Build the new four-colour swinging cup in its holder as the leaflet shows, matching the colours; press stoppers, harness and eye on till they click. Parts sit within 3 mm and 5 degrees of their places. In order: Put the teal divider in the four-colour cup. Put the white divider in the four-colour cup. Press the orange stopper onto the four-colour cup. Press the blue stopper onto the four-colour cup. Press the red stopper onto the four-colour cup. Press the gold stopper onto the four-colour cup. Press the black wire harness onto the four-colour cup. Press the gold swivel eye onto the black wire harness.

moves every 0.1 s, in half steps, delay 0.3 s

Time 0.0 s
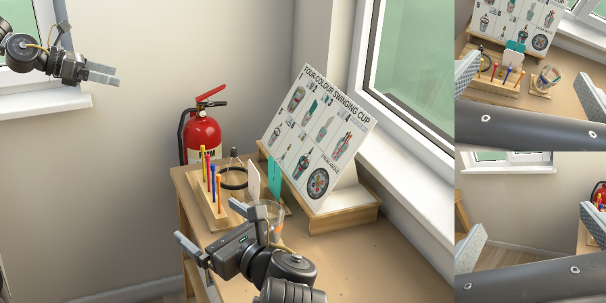C531 R493648430439507579578486561110e505661318 L435625538590537523530484406110e316604546

hold
B504500499
B514500498
B529500496
B542500494
B552500492
B560499490
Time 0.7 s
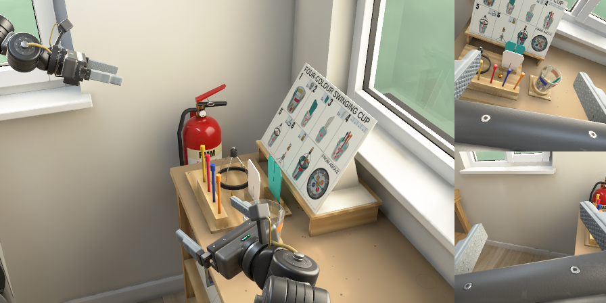C531 R495647431439507579578486561110e507661319 L438625539590536523530484406110e318604547

B563499490
B562499491
B558500493
B550500493
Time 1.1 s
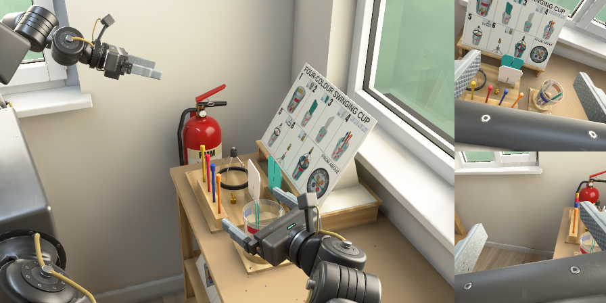C531 R516648439441507581580486559110e523661326 L462626549591537520528484405110e339604558

B538500494
B524500495
hold
hold
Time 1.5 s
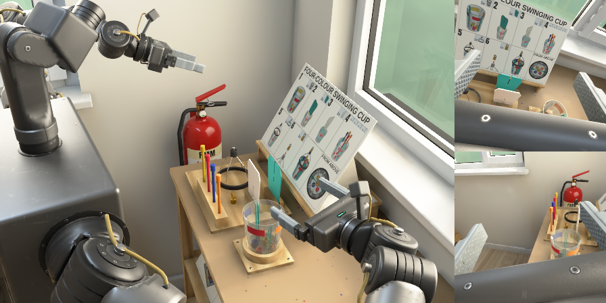C531 R538649448443507582581487558110e542661334 L486626558591537518526484405110e364604570

hold
hold
hold
hold
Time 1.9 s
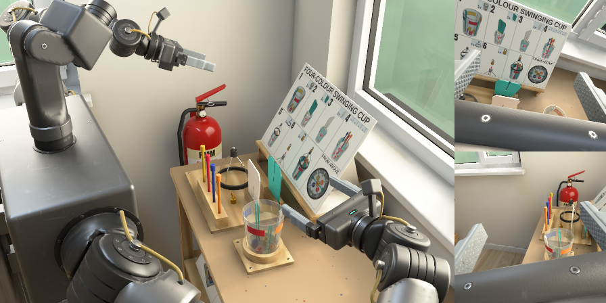C531 R541648448443507582581486557110e547661336 L489625559591537518525484405110e370604574

hold
hold
hold
hold
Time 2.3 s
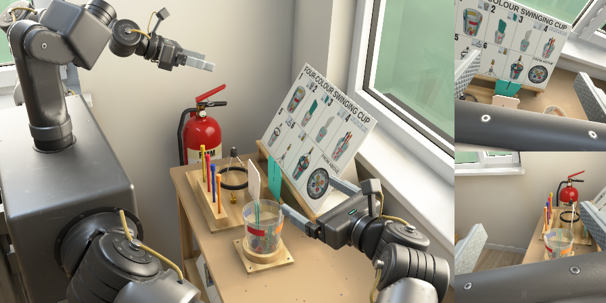C531 R541648449443507582581487557110e547661336 L490626559591537518525484405110e370604574

hold
L502504501500502500460
L496520507503510502460
L491542513506520506460
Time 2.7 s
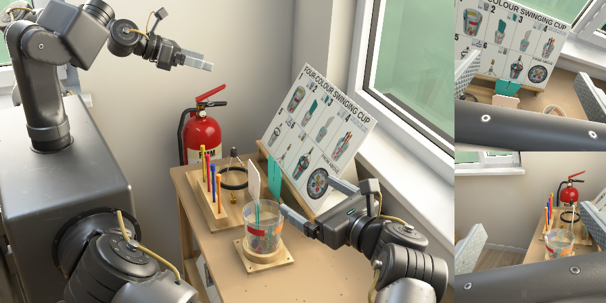C531 R540648448443507582581486557110e547661336 L489625559591537518525484405110e370604574

L490566522509528511460
L489580527511534512472e542700521
L492584526511538512500e543676504
L493584522511538512500
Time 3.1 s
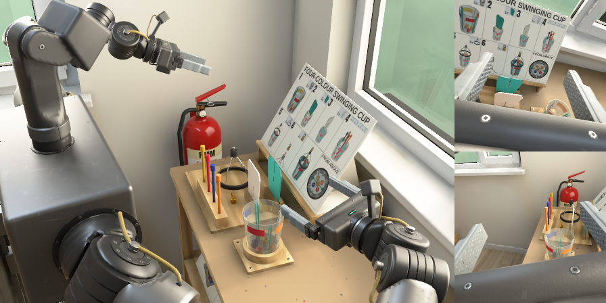C531 R541648448443507582581486557110e547661336 L488630560592539511518487402077e370615576

L496578517511538512500
L500572514511536512500
L509570516513536513500
L518568517513536513500
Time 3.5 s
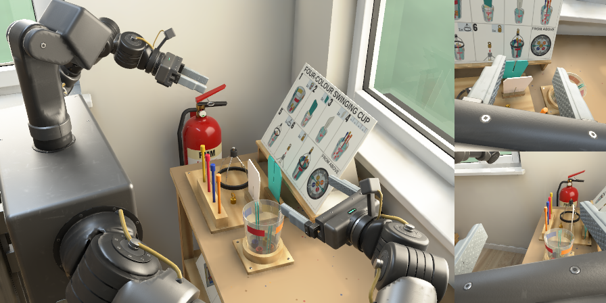C531 R541648449443507582581486557110e547660336 L487646565589545492494495400056e377649578

L524564514511538512500
L530560513511538512500e554484519
L537556510511536512500e583508519
L544554506511536512500e605514519
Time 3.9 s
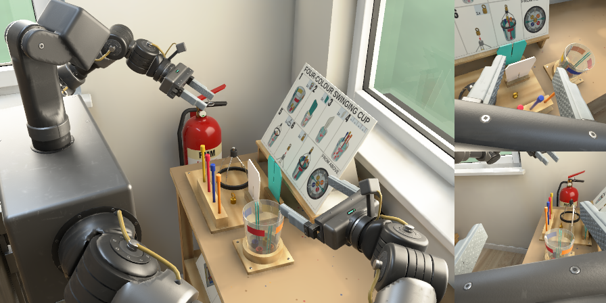C531 R541648449443507582581486557110e547660336 L489659568580554475469501405056e378650578

L551550503511538512500e611500517
L558546500513538513500e618484514
L566542498513538513500e627472508
L570538496513536513500e631462501
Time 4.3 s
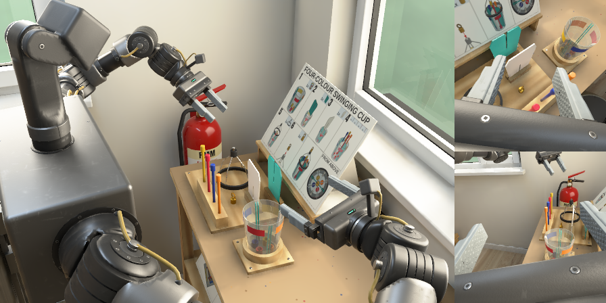C531 R541648448443507582581486557110e547661336 L496670570568562460447504415056e392649582

L575536495512536511500e633446495
L575536495514538512500e639428482
L574536497513538513500e650416466
Re500500500 L570536499513536513500e661414449
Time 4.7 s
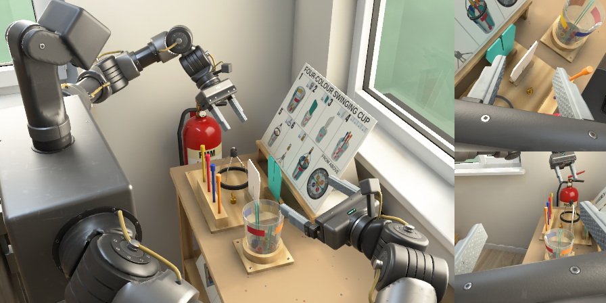C531 R541648448443507582581486557110e547661336 L509678570551570450427504432056e416645583

L559530501511528509500e646432436
L549522499510522507500e624444429
L536522500507518507500e607458434
L534518503508516506500e590470433
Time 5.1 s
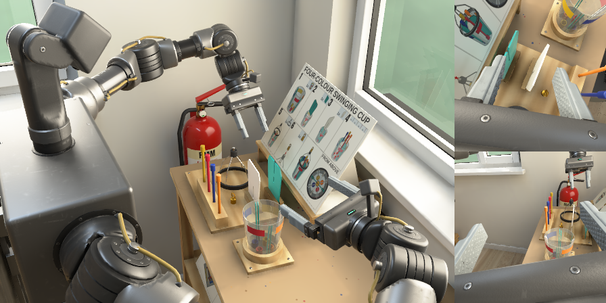C531 R541648449443507582581486557110e547661336 L523685569532577444412502452056e444630578

L533516505508516506500e577484438
L529516503507514504500e555498450
hold
L504506501501504503500
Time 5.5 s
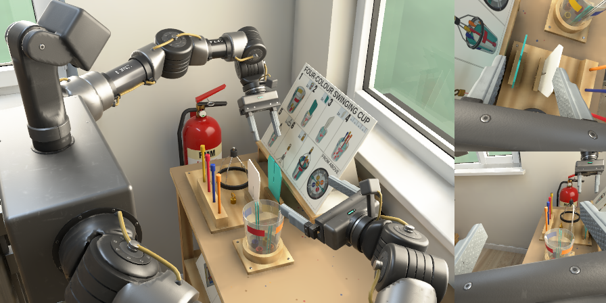C531 R541648448443507582581486557110e547661336 L530688569523580445407501463056e466621565

hold
L497502501500500500500
hold
hold
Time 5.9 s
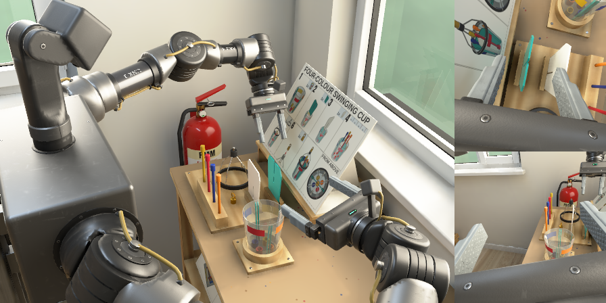C531 R541648448443507582581486557110e547660336 L534690569518582445405499469056e473621558

L501504498500500500466
L501526491e492510509
L504550483e482518519
L504566479e478526522
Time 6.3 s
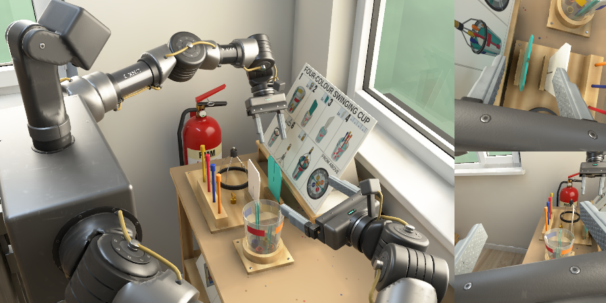C531 R541648448443507582581486557110e547660336 L534690569518582445405500469056e473621558

L507566478e483528518
L506558480
L507548483
L504544486
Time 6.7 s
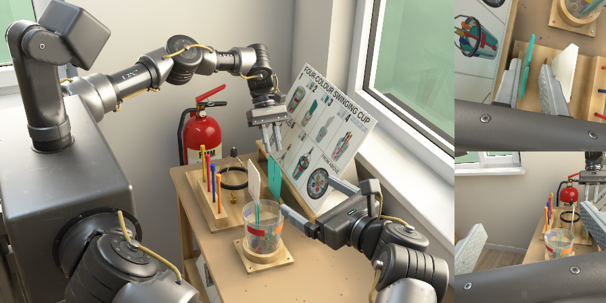C531 R541648448443507582581486557110e547660336 L534699566518582445405499469022e471624561

L503538488
L503524492
hold
L500502500
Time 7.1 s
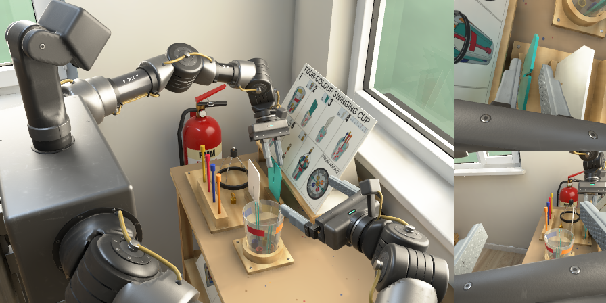C531 R541648448443507582581486557110e547660336 L535709563518582445405499469022e470629561

hold
hold
L500500500502500501478
hold
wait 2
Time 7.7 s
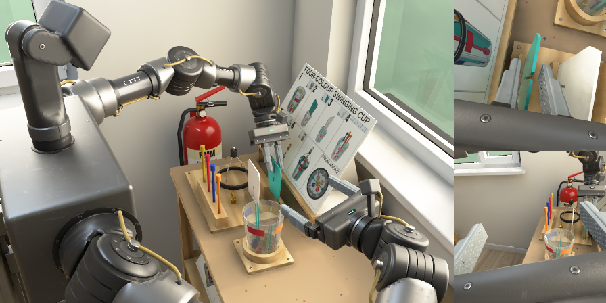C531 R541648448443507582581486557110e547661336 L536711562518582445405500469022e471631561

hold
hold
L500482500
L500452500
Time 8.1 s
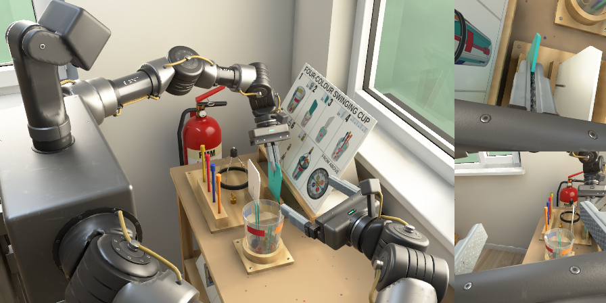C531 R541648448443507582581486557110e547661336 L536711562517582446405499469002e471631561

L500418500
L498394499
L498382499
L498378496
L497386483498502499500e486428496
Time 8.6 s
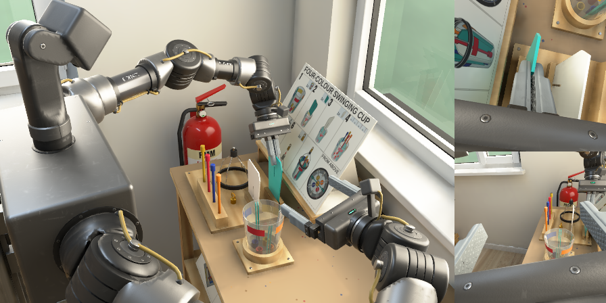C531 R541648449443507582581486557110e547661336 L536703562517582446405499469002e470626562

L493398460e473436504
L486426431e458460520
L479460405
L475490390
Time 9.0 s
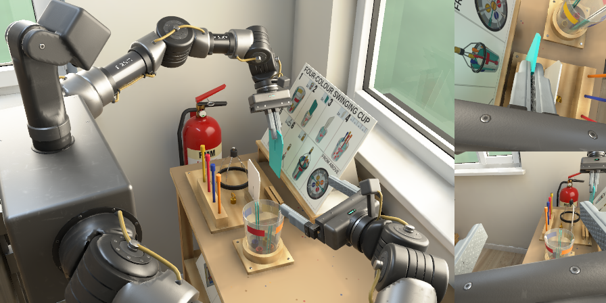C531 R541648448443507582581486557110e547661336 L536681561518582446405500469002e466611562

L476504385
L476512385
L478514382
L478516382
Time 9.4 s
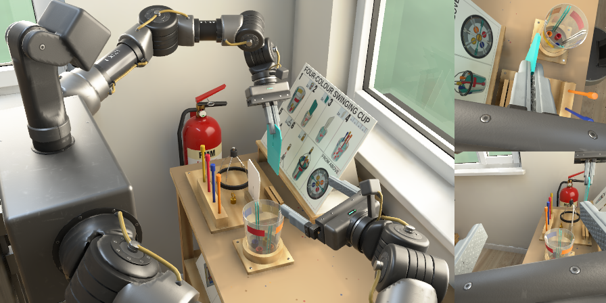C531 R541648448443507582581486557110e547661336 L533671545518582446405500469002e457607568

L477514386497502501500
L479512402
L483510424
L492506451
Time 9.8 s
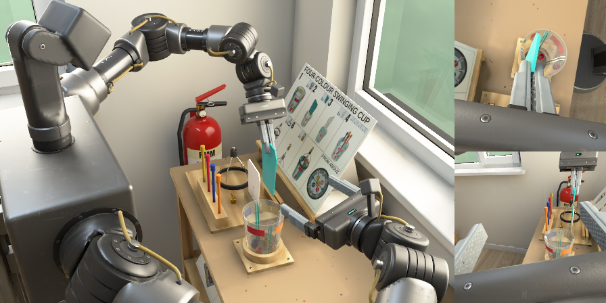C531 R541648448443507582581486557110e547661336 L528674523518582446405500469002e453612572

L496504478500500500500
hold
hold
hold
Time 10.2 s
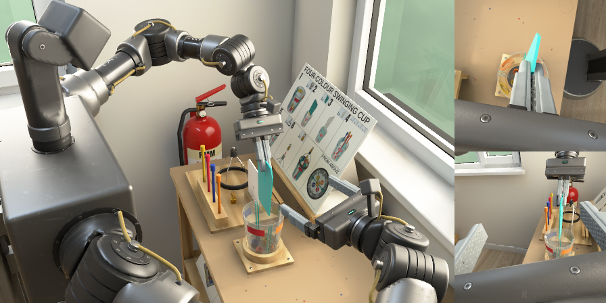C531 R541648448443507582581486557110e547661336 L525676508517582445405500470002e455616571

L500520500
L500544500500498500500
L500564500
L499568502
L499558502
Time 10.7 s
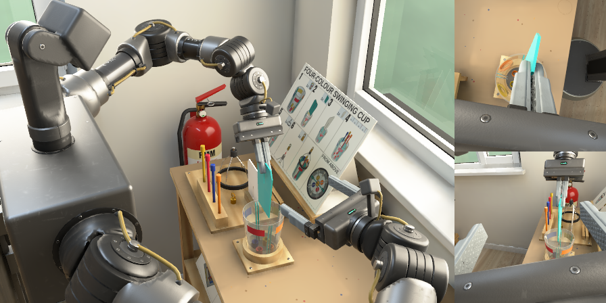C531 R541648448443507582581486557110e547661336 L525677507517582445405500470002e455616571

L499546502
L500534500e502512501
L498532499
L498530499
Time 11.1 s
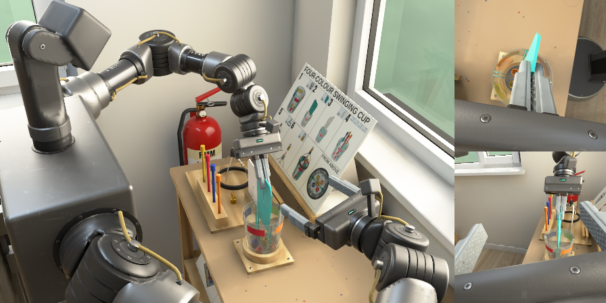C531 R541648449443507582581486557110e547661336 L525689507517582445405500469002e456623572

L500528500
L500518500
L500508500
hold
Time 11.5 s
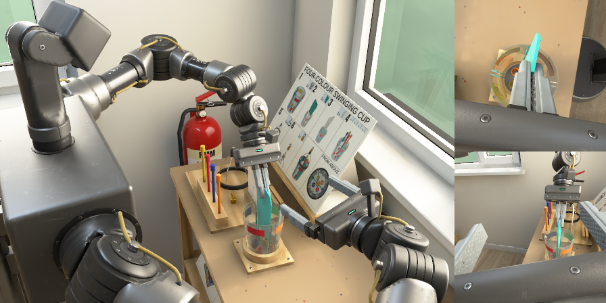C531 R541648448443507582581486557110e547661336 L525695507518582445405500469002e456626571

hold
hold
hold
L500502500
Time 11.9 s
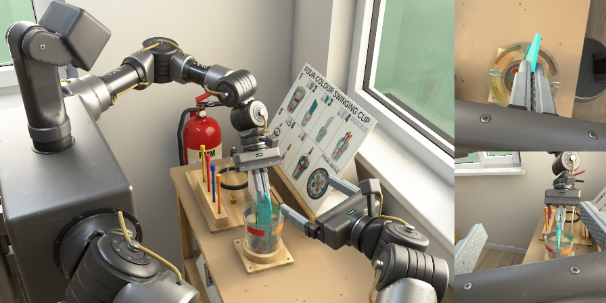C531 R541648448443507582581486557110e547661336 L525698507518582445405500469002e457628571

L500504500
L500510500
L500512500
L500514500
L500512500
L499512502
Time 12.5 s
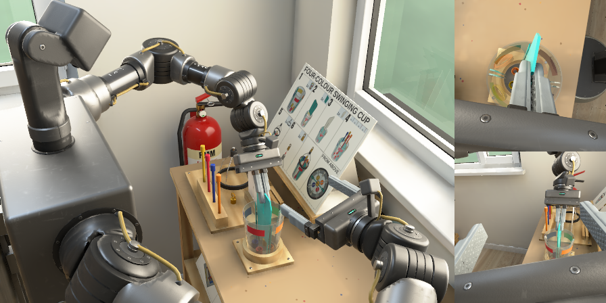C531 R541648448443507582581486557110e547661336 L525699507518582445405500469002e457628571

L499512502
L500512500
L498512499
L498512499
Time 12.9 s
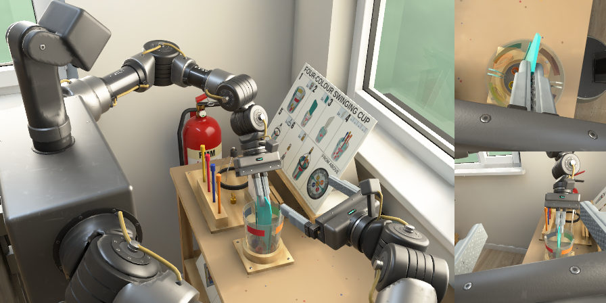C531 R541648448443507582581486557110e547661336 L525701507518582445405500469002e457630571

L500512500
L500512500
L500512500
L500514500
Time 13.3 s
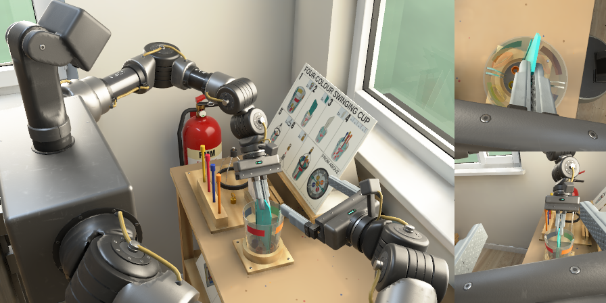C531 R541648448443507582581486557110e547661336 L525704507518582445405500469002e457631571

L500512500
L500512500
L498512499
L498514499
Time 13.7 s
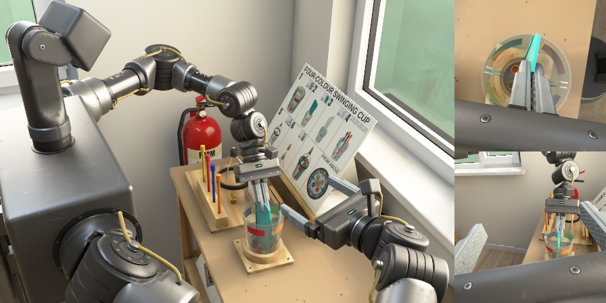C531 R541648448443507582581486557110e547661336 L525706507518582445405500469002e457633571

L500514500
L500512500
L500512500
hold
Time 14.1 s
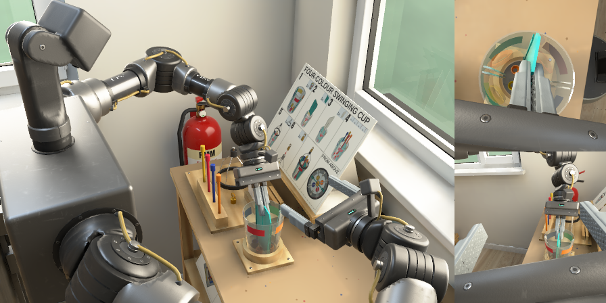C531 R541648448443507582581486557110e547661336 L525709507518582445405500469002e458634571

L500500500
hold
hold
hold
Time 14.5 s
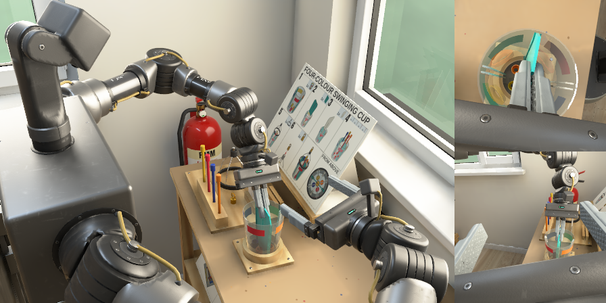C531 R540648448443507582581486557110e547661336 L525710507518582446405500469002e458635570

hold
hold
L499500502500500500518
hold
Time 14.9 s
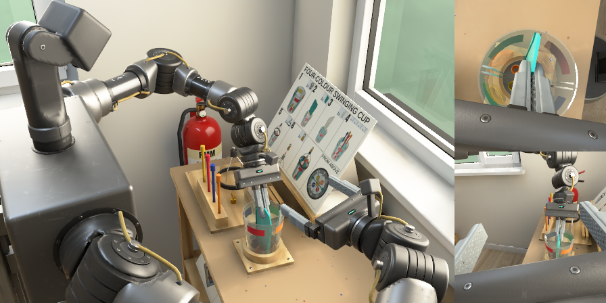C531 R541648448443507582581486557110e547661336 L525710507518582445405500469002e458635570

hold
hold
hold
hold
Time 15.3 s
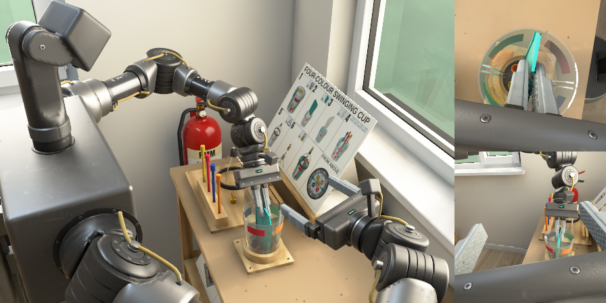C531 R541648448443507582581486557110e547661336 L525710507518582446405500469013e458635571

L500482500
L500454500
L497434515
L494434544
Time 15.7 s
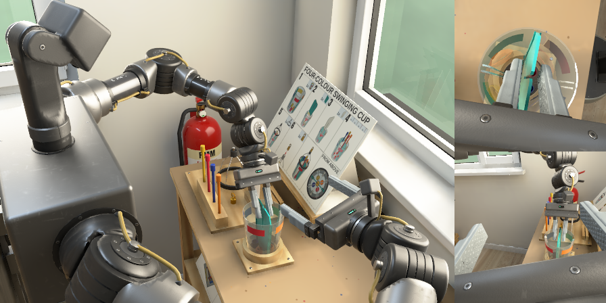C531 R541648448443507582581486557110e547661336 L525710507518582446405500469020e458635571

L488452579
L486472604502500501500
L483490619
L486494623
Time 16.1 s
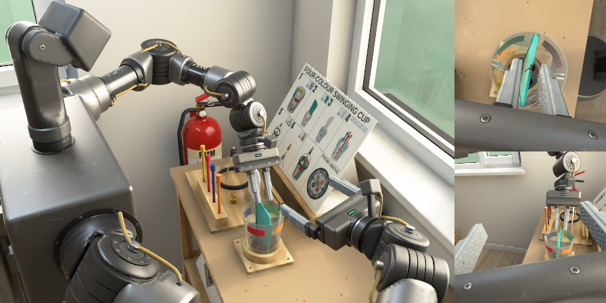C531 R541648448443507582581486557110e547661336 L524699512518582446405500469020e455629572

L485496620502500501500
L485494620
L482496620504500501500
L484496621
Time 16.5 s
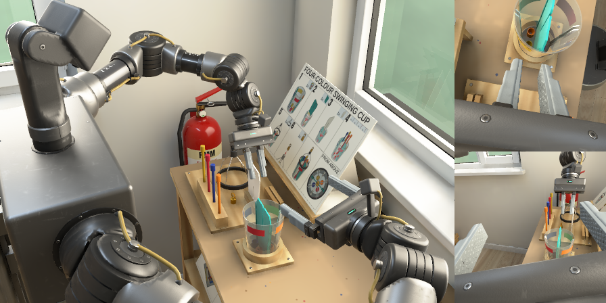C531 R541648449443507582581486557110e547661336 L521696535518582446405500469020e448625576

L488508605
L492528577502500501500
L497550541
L501560510
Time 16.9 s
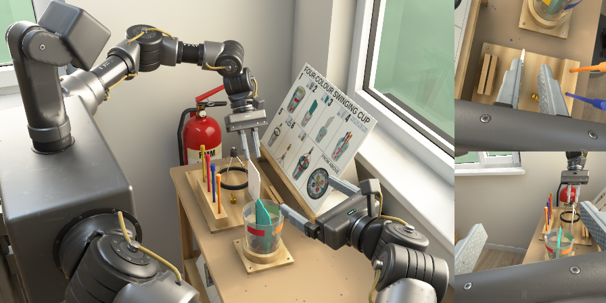C531 R541648448443507582581486557110e547661336 L518695558518583447405500469020e446621577

L504556493
L503548488
L504532491
L501516496
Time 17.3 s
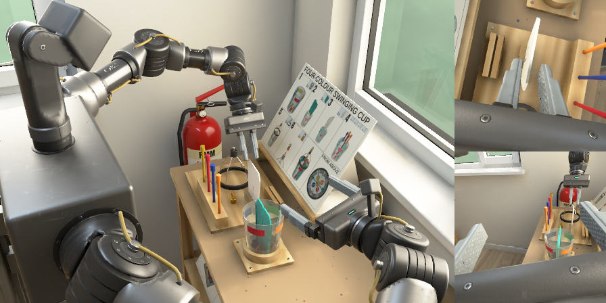C531 R541648448443507582581486557110e547661336 L518704565517584448405500469020e449624575

hold
L500500500
hold
L500500500500500500480
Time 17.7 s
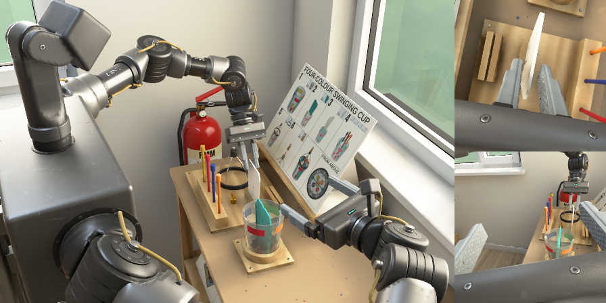C531 R541648448443507582581486557110e547661336 L518710563517584448405500469020e450628575

hold
hold
hold
L500494500
L500466500
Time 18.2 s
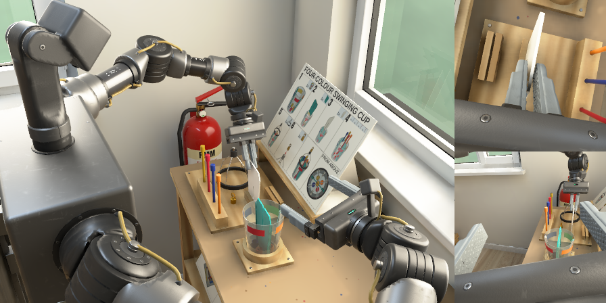C531 R541648448443507582581486557110e547661336 L518710563517584448405500469003e450628575

L500434500500498500500
L501408498500490500500
L503400499500478500500
L502402501500468500500
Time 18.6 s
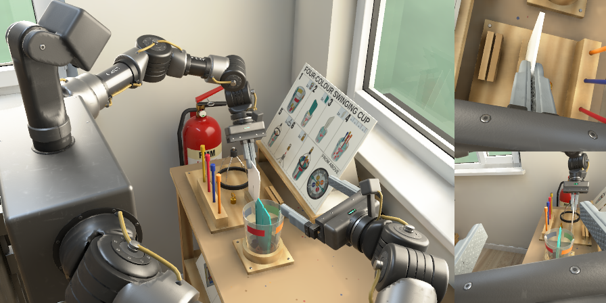C531 R541648449443507582581486557110e547661336 L518708563517584448405500469002e450627575

L503408502500462500500
L504414501500458500500
L507416497500456500500
L505426489500458500500
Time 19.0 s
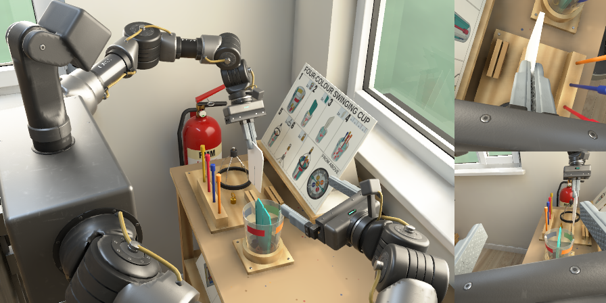C531 R541648448443507582581486557110e547661336 L519690563523584451410500457002e443619578

L503434481498458499500
L502450468498458499500
L503460459498458499500e471488504
L504476447500458500500
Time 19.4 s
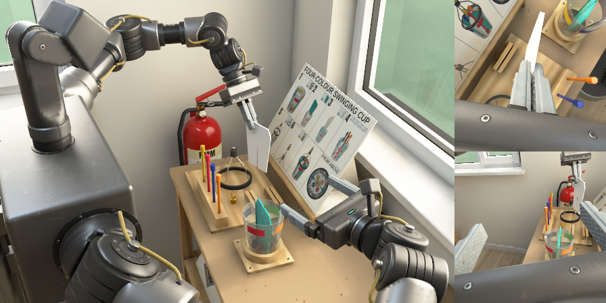C531 R541648449443507582581486557110e547661336 L520674563536584460425500434002e433615580

L503486437500458500500
L501498426500458500500
L500504421498456499500
L499508418498456499500
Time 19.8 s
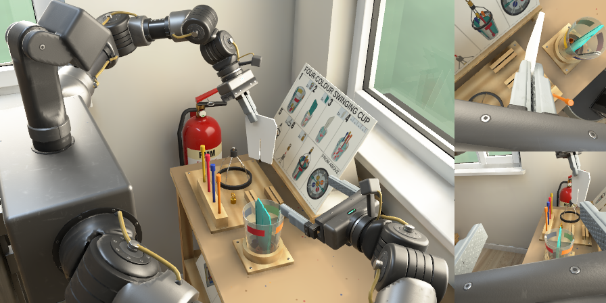C531 R541648449443507582581486557110e547661336 L520666556546584471446500416002e427613581

L501510416498456499500
L501508416499458502500
L501510416499458502500e588456458
L501508416500458500500e600432437
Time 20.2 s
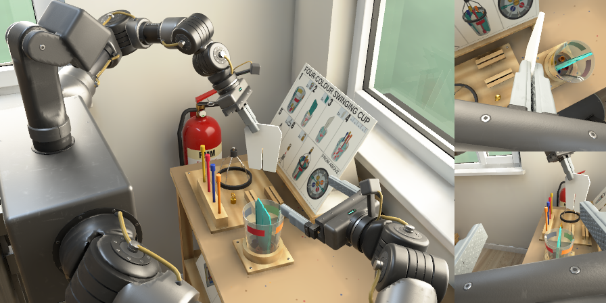C531 R541648448443507582581486557110e547661336 L521667541553584485472500404002e430612580

L501510416500456500500e606410417
L498508420500458500500e604398394
L498508424499460502500e598398378
L497506440500468500500e574414386
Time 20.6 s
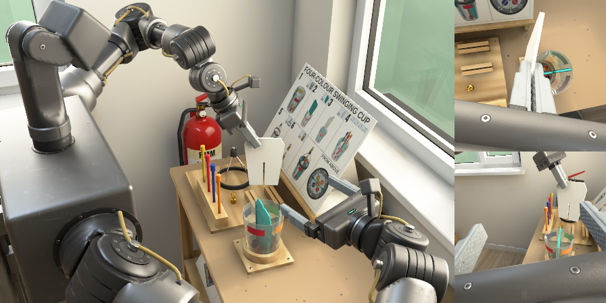C531 R541648449443507582581486557110e547661336 L521669526555584500500500400002e446604573

L497504457500476500500e550434406
L496502478500486500500
L497500493
hold
